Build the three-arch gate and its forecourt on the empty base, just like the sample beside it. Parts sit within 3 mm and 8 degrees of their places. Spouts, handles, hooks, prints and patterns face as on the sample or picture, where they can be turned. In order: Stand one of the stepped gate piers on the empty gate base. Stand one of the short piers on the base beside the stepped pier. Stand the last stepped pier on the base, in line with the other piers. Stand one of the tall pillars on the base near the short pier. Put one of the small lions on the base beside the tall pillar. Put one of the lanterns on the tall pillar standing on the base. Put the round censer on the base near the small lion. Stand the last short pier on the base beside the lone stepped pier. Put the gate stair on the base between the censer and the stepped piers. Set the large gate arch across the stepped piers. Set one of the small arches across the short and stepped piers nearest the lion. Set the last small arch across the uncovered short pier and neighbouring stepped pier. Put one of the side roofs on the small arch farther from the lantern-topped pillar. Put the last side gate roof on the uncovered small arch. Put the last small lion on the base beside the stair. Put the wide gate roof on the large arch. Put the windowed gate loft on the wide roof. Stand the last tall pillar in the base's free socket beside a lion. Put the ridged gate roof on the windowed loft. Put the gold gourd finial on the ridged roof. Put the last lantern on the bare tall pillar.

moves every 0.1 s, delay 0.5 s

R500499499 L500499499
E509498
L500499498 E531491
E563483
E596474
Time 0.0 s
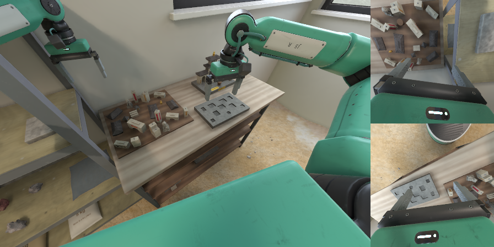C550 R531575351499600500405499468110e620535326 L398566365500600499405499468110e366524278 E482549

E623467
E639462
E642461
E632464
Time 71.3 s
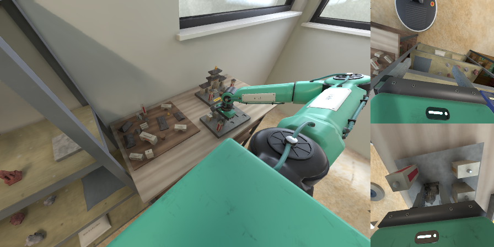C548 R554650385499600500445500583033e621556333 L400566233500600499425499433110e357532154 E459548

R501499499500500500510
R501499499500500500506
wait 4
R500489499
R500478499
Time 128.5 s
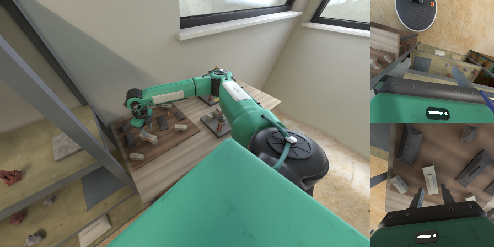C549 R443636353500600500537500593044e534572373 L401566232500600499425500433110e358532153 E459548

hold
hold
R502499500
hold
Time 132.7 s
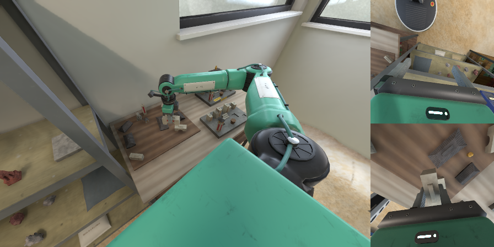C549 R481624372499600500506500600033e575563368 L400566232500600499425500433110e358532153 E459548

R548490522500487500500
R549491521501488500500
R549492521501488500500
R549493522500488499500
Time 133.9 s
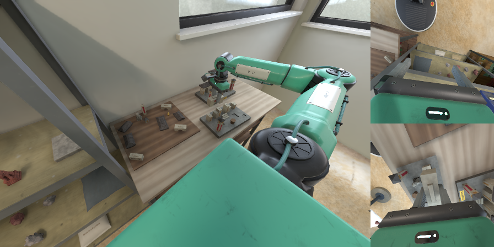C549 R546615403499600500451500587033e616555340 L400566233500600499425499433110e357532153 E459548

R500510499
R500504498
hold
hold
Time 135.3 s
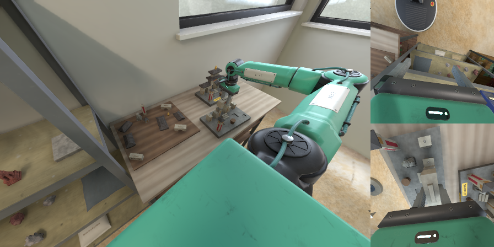C549 R558624409500600500444500583033e618554337 L400566233500600499425499433110e357532153 E459548

hold
R500499498
R499501498
R499503498
R499504498
R500504498
R500503499
R500503499
R500503498
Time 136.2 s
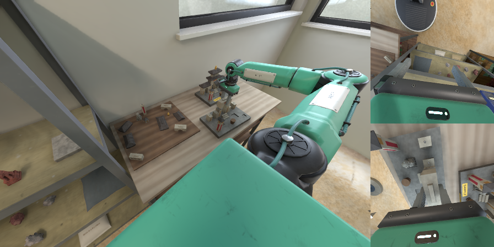C549 R558625408500600500444500583033e618554337 L400566233500600499425499433110e357532153 E459548

hold
hold
hold
R500500499
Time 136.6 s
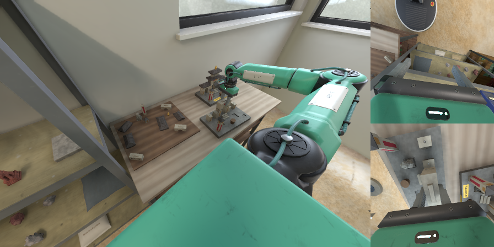C549 R558628408500600500444500583033e618555338 L400566233500600499425499433110e357532153 E459548

hold
hold
R500498499
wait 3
R500499498500500500511
hold
R500499499
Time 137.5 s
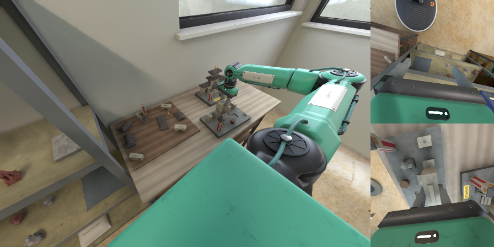C549 R558628408500600500444500583033e617555338 L400566233500600499425499433110e357532153 E459548

hold
hold
hold
hold
R501488499
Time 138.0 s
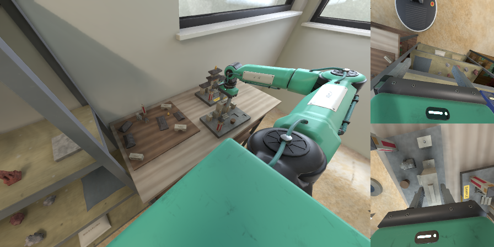C549 R558628408500600500444500583044e617555338 L400566233500600499425499433110e357532153 E459548

R500478498
R495472496500501500500
R487471492500503500500
R473477487500506500500
R461487482500509500500
R455496478500511500500
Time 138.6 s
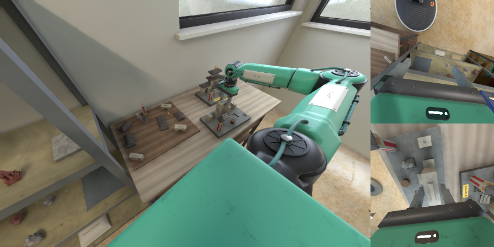C549 R558624408500600500444500583044e618554337 L400566233500600499425499433110e357532153 E459548

R453502477500511500500
R453506477500512500500
R454508478500513500500
R455511478500512500500
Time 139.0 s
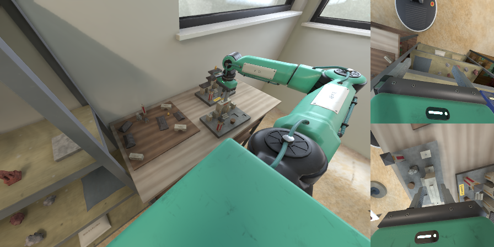C548 R547615403500600500452500588044e616555340 L400566233500600499425499433110e357532154 E459548

R455513478500512501500
R455515479500513501500e472508522
R456517479500513500500e470507522
R457520480501512500500
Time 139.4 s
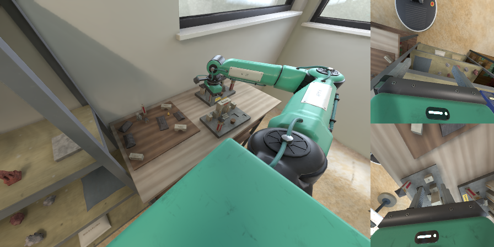C549 R526617394500600500469500595044e608558348 L400566233500600499425499433110e357532153 E459548

R460523481500511500500
R465525483500510501500
R472526486500509501500
R483525491
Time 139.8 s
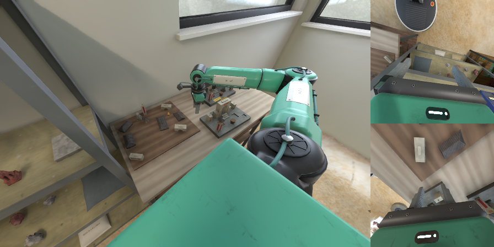C549 R506624384500600500488500599044e596562357 L400566233500600499425499433110e357532153 E459548

R491522495501502501500
R497516497
R500510499500500500500
R501505499
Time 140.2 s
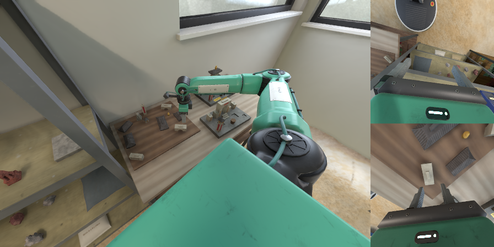C549 R490636377500600500503500600044e583568364 L400566233500600499425499433110e358532153 E459548

hold
hold
hold
hold
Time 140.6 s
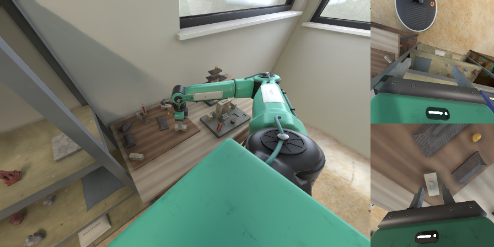C549 R488644376500600500505500600044e580571365 L400566232500600499425499433110e357532153 E459548

hold
R501499500
R502500500
hold
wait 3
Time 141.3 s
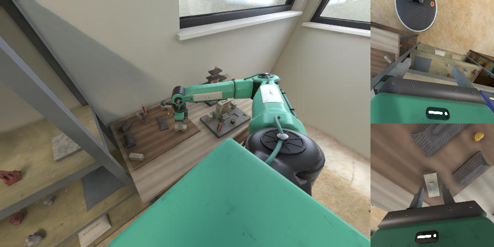C549 R488644376500600500505500600044e580571365 L400566233500600499425499433110e357532153 E459548

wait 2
R500504499
R500510499
R500510499
R500506499
R501506499
R501508499
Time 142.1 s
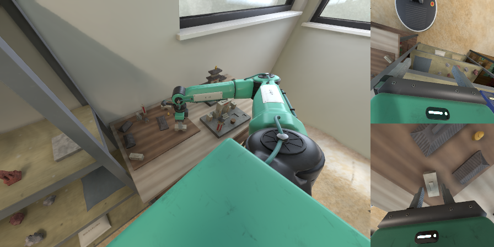C549 R488644376500600500505500600044e580572365 L400566233500600499425499433110e357532153 E459548

R500507499
R500504499
hold
hold
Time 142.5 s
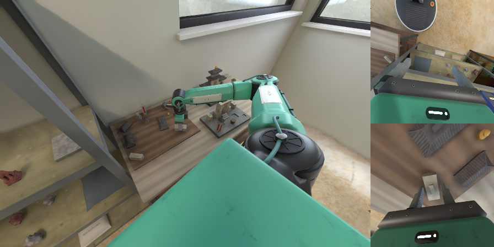C549 R488648376500600500505500600044e579573365 L400566233500600499425499433110e357532153 E459548

R501499500500500501460
R501499500500500501460
R500499499500500500460
R500499499500500500490
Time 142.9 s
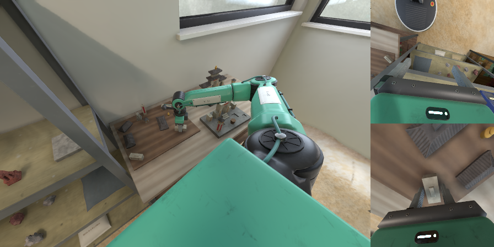C549 R488652375500600500505500600044e579574365 L400566233500600499425499433110e357532153 E459548

R500499499500500500490
R501499499500500500490
hold
hold
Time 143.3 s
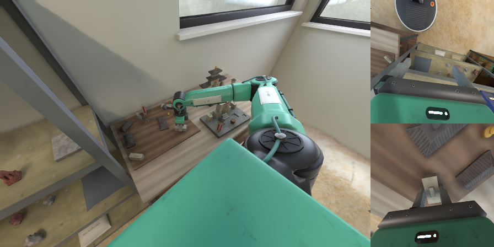C549 R488652376499600500505500600033e579574365 L400566233500600499425499433110e357532153 E459548

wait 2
R501489500
R503478500500499500500
R512468503500495500500
R522463507500491500500
R531465511500488500500
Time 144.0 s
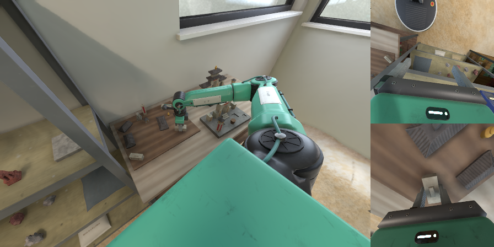C549 R488652376499600500505500600033e579574365 L400566233500600499425499433110e357532153 E459548

R537469513500486499500
R540473514500485499500
R541476515500485500500
R543480516500485500500
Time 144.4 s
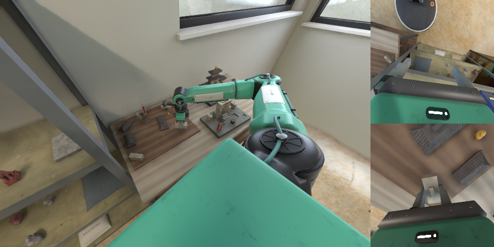C549 R492641377499600500500500600033e585569363 L400566232500600499425499433110e358532153 E459548

R545484516500485500500
R546489516500485500500
R545494517500485499500
R540502515500487499500
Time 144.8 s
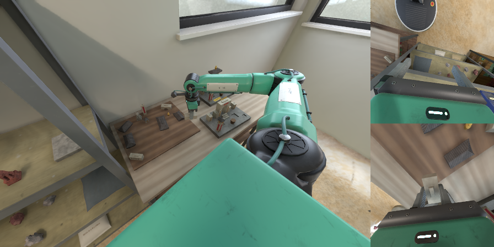C549 R508628383499600500478500598033e599562355 L400566233500600499425499433110e357532153 E459548

R532511512500490500500
R519517507501494500500
R508519502
R502515499
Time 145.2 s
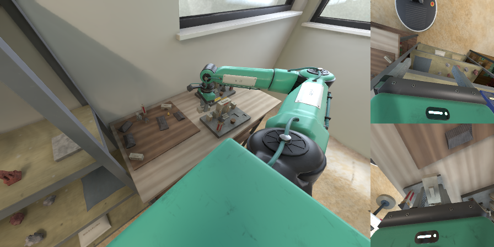C548 R528622391499600500456500590033e611557345 L400566233500600499425499433110e357532153 E459548

R501510499500500500500
R500504499
hold
hold
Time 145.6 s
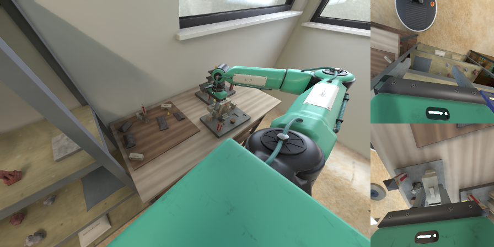C549 R539628396499600500445499584033e614556342 L400566233500600499425499433110e357532153 E459548

hold
hold
hold
R499498498
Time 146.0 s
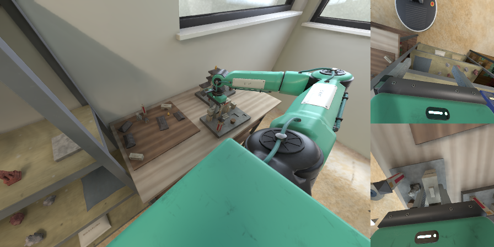C549 R540632396499600500445499584033e614556342 L400566233500600499425499433110e357532153 E459548

hold
hold
hold
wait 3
R501500499
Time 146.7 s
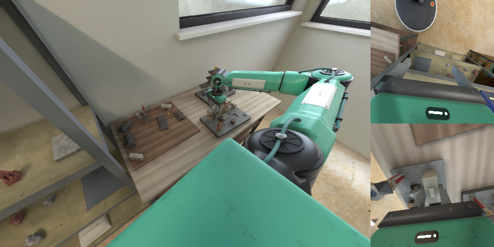C549 R539632396499600500445499584033e614556342 L400566233500600499425499433110e357532153 E459548

R502502500
R503503501
R503503500
R502503499
R501504499
R500504499
R500504499
R500503499
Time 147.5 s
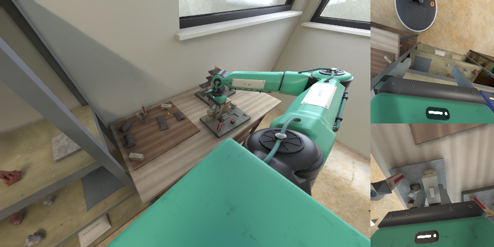C549 R540634397499600500445499584033e614556342 L400566233500600499425499433110e357532153 E459548

R500502499
hold
R500500499500500500500
hold
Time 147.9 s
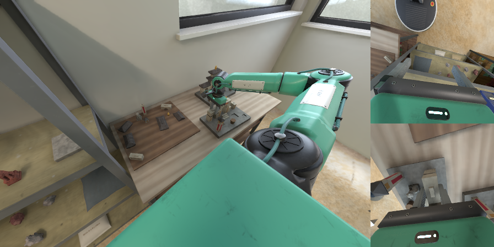C549 R540636397499600500445499584033e613557342 L400566233500600499425499433110e357532153 E459548

hold
R500499499
hold
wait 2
R500499499500500500511
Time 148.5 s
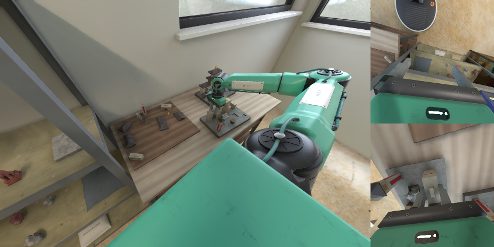C549 R540637397499600500445500584033e613557343 L400566233500600499425499433110e357532153 E459548

hold
hold
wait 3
R501488499
R499478499
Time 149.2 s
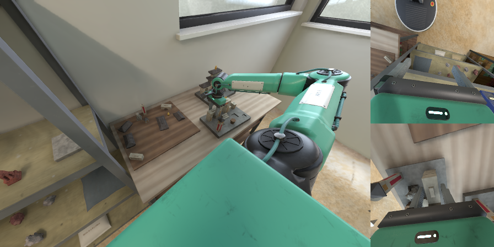C549 R540637397499600500445500584044e613557343 L400566233500600499425499433110e357532153 E459548

R491472502500502500500
R479472506500504501500
R465478511499507502500
R455485515498509503500
R451491518498511504500
R450496518499512504500
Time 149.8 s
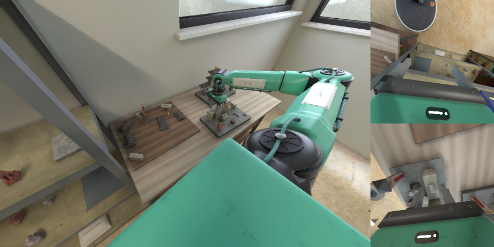C548 R539629398499600500446500584044e613556343 L400566233500600499425499433110e357532154 E459548

R450499517499512504500
R450501517499512505500e460508524
R450504517499512505500e460508521
R450506518500512504500
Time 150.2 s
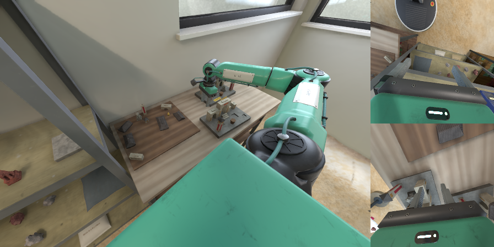C549 R520622404494600497458500591044e602561353 L400566233500600499425499433110e357532153 E459548

R450509518500512504500
R451510518500512505500
R452513517500512505500
R454516517501511505500
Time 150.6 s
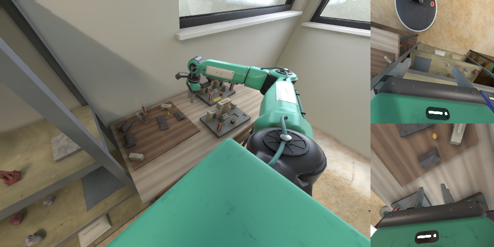C549 R498623412487599497476500597044e584566364 L400566233500600499425499433110e357532153 E459548

R459519515501510504500
R466522512501509503500
R478524508501506502500
R490523504
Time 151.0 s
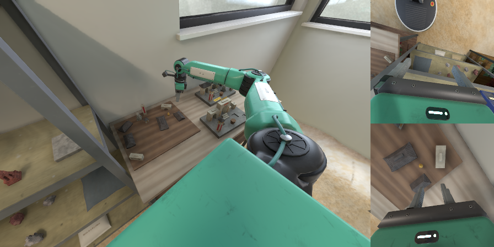C549 R476628420480598498494501600044e565571370 L400566232500600499425499433110e358532153 E459548

R497517501501500501500
R500510500
R501505500
R501501499
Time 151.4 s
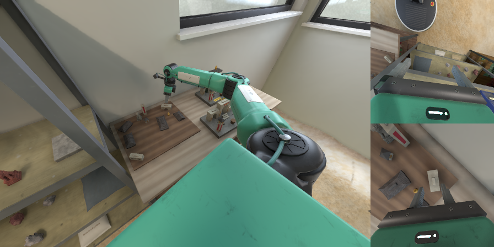C549 R461638425476597501507500600044e551577371 L401566232500600499425499433110e358532153 E459548

hold
hold
hold
hold
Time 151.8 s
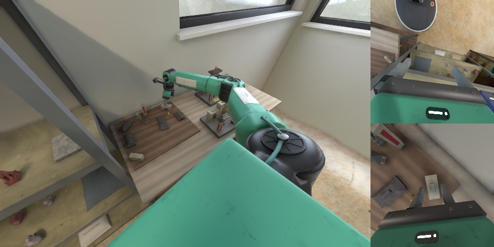C549 R459644426476597502507500600044e549579371 L401566232500600499425499433110e358532153 E459548

hold
R502499500
hold
hold
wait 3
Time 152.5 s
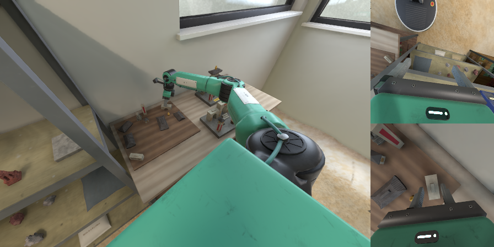C549 R460644426476597502507500600044e549579371 L401566232500600499425499433110e358532153 E459548

hold
R500504498
R500510498
R501510499
R501506499
R500507499
R500508499
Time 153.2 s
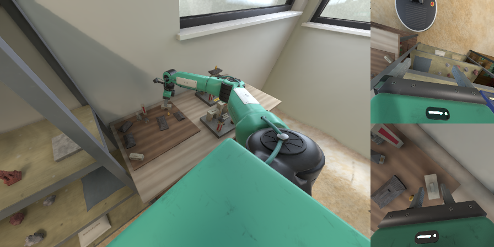C549 R460644426476597502507500600044e549580371 L401566232500600499425499433110e358532153 E459548

R501506499
R501503499
R500501499
hold
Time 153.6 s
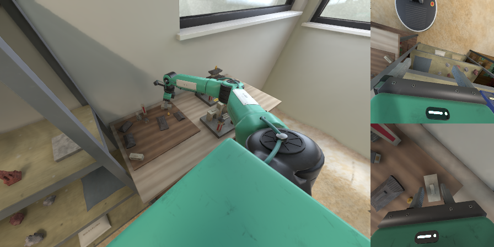C549 R460649426476597502507500600044e549581370 L401566232500600499425499433110e358532153 E459548

hold
R501498500500500500460
R501498500500500500460
R500499499500500500460
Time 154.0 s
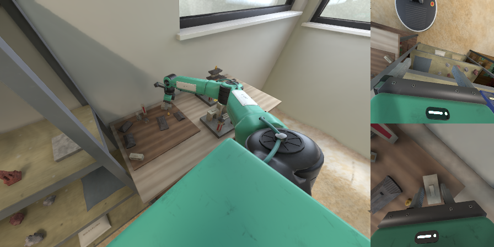C549 R460651426476597502507500600044e548582370 L401566232500600499425499433110e358532153 E459548

hold
R501499499
hold
R501499499500500501467
hold
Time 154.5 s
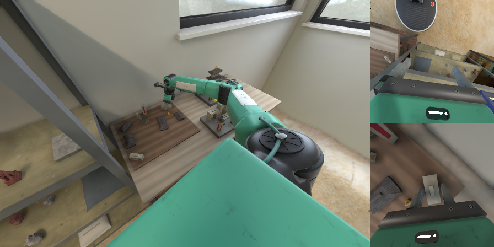C549 R460651426476597502507500600044e548582370 L401566232500600499425499433110e358532153 E459548

hold
hold
hold
hold
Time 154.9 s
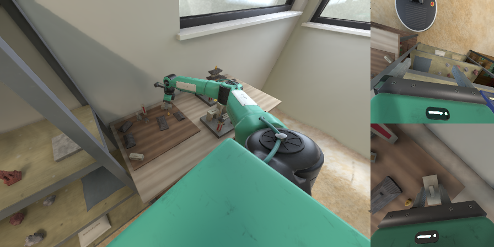C549 R460651426476597502507500600033e548582370 L401566232500600499425499433110e358532153 E459548

R502488499
R506477499500500500500
R518470498500498500500
R532468497500496500500
R542470497500494500500
R547473497500492500500
